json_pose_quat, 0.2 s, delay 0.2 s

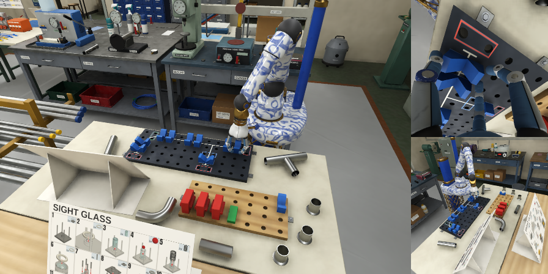R 358 -126 42, 5 -3 -100, 100 2 5, 68, tips 0 -81 148, 21 10 148, -19 10 149. Base. Camera 1293 -19 818, -77 -21 -60, -26 97 -1
{"arm": {"position": [0.358, -0.126, 0.042], "rotation": [0.028, 0.700, 0.713, 0.006], "gripper": 0.068, "thumb": [0.000, -0.081, 0.148], "index": [0.021, 0.010, 0.148], "middle": [-0.019, 0.010, 0.149]}, "base": [0.000, 0.000, 0.000]}

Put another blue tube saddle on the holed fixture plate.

{"arm": {"position": [0.360, -0.126, 0.041], "rotation": [0.032, 0.700, 0.714, 0.009], "gripper": 0.074, "thumb": [0.000, -0.092, 0.142], "index": [0.018, 0.010, 0.148], "middle": [-0.017, 0.009, 0.148]}}
